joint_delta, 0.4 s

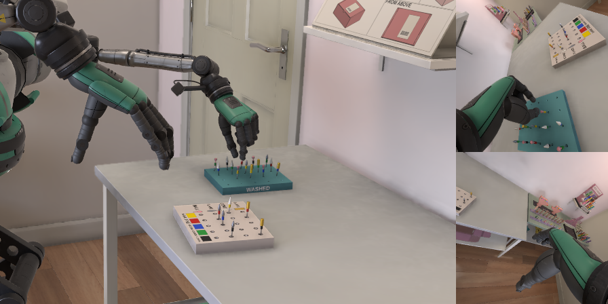R joints 69 130 -32 123 119 -65 9, 370 -418 294, 0 0 -100, 100 0 0, 96, tips 15 -12 123, 21 106 124, 4 106 125, -13 107 122, -28 104 102. L joints 96 69 -84 93 109 -49 -43, 598 279 83, 17 -3 -98, -55 83 -12, 5, tips 14 -32 125, 16 -61 126, 7 -44 74, -10 -40 66, -21 -39 59. Torso joints 160. Camera 437 -1421 614, 8 95 -30, 100 -7 4

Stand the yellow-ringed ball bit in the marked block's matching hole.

L484498503478515499461500t500500500i499499500m500500500r500500499l500500500
